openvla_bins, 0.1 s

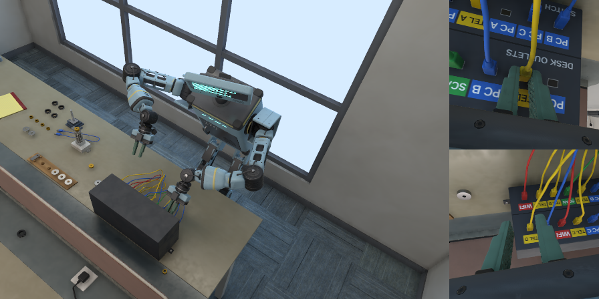R -468 23 1795, -33 94 13, 92 35 -17, 28. L -269 307 1633, -47 88 9, 83 48 -31, 13. Base. Camera 1568, 12 -68 -72

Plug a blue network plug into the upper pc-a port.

128 128 128 128 128 128 64 130 126 129 129 129 128 0 128 128 128
